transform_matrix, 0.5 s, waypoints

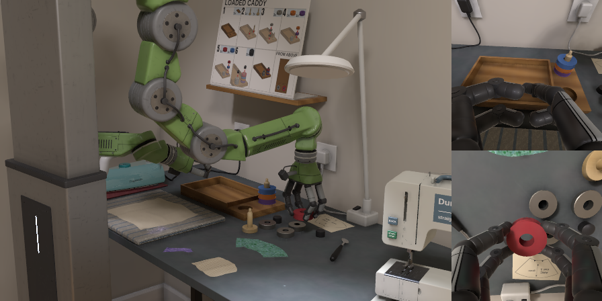R 459 -314 67, 1 1 -100, 14 99 1, 37, tips 19 -26 146, 18 27 146, -18 25 146, -18 -26 146. L 428 39 129, 89 -8 -44, -9 -100 0, 0, tips 0 0 147, 18 -11 108, -18 -11 108, -18 11 108. Base. Camera -906 -1354 665, 69 68 -24, 70 -71 0
right matrix: -0.990 0.141 0.008 0.459 0.141 0.990 0.013 -0.314 -0.006 0.014 -1.000 0.067; gripper: 0.037; thumb: 0.019 -0.026 0.146; index: 0.018 0.027 0.146; middle: -0.018 0.025 0.146; ring: -0.018 -0.026 0.146
left matrix: 0.438 -0.087 0.895 0.428 -0.041 -0.996 -0.077 0.039 0.898 -0.003 -0.440 0.129; gripper: 0.000; thumb: 0.000 0.000 0.147; index: 0.018 -0.011 0.108; middle: -0.018 -0.011 0.108; ring: -0.018 0.011 0.108
base: 0.000 0.000 0.000

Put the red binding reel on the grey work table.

right matrix: -0.990 0.142 0.005 0.435 0.142 0.990 0.003 -0.365 -0.004 0.004 -1.000 0.017; gripper: 0.022; thumb: 0.019 -0.019 0.144; index: 0.018 0.015 0.143; middle: -0.018 0.016 0.143; ring: -0.018 -0.016 0.143
left matrix: 0.438 -0.086 0.895 0.428 -0.041 -0.996 -0.076 0.039 0.898 -0.003 -0.440 0.129; thumb: 0.000 0.001 0.147; middle: -0.018 -0.012 0.108; ring: -0.018 0.012 0.108
